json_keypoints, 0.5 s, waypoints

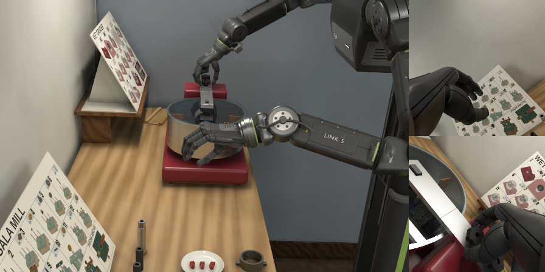R 450 -404 244, -3 -1 -100, 98 21 -3, 36, tips 11 15 104, 21 64 105, 6 63 105, -8 33 51, -18 33 46. L 501 309 304, 57 0 -82, -82 0 -57, 22, tips 12 -22 104, 18 -57 106, 3 -57 106, -11 -58 102, -23 -59 92. Base. Camera 528 1307 795, -4 -91 -40, -100 3 5
{"right": {"points": [452.9, -402.6, 364.3, 422.2, -410.0, 245.2, 476.8, -398.3, 243.5], "thumb": [11.5, 15.0, 104.0], "index": [20.8, 63.8, 105.0], "middle": [5.9, 63.0, 104.6], "ring": [-7.9, 33.4, 51.3], "little": [-18.3, 33.1, 46.4]}, "left": {"points": [432.0, 308.5, 401.9, 483.7, 308.9, 291.5, 518.4, 308.8, 315.9], "thumb": [12.5, -21.8, 104.2], "index": [18.2, -56.6, 105.6], "middle": [2.8, -57.2, 105.6], "ring": [-10.7, -57.6, 102.5], "little": [-22.9, -59.1, 91.9]}, "base": [0.0, 0.0, 0.000]}

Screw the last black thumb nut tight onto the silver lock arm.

{"right": {"points": [453.3, -403.9, 368.4, 444.4, -430.9, 248.4, 462.6, -377.6, 248.3], "thumb": [12.9, 14.6, 104.7], "index": [20.5, 63.5, 105.0], "middle": [4.9, 64.0, 105.6], "ring": [-7.9, 33.9, 55.6], "little": [-17.3, 33.1, 50.3]}, "left": {"points": [432.0, 309.2, 402.0, 483.4, 309.5, 291.5, 518.1, 309.5, 315.8], "index": [18.1, -56.3, 105.5], "middle": [2.9, -56.9, 105.5], "little": [-23.5, -59.2, 91.9]}, "base": [0.1, 0.1, -0.001]}
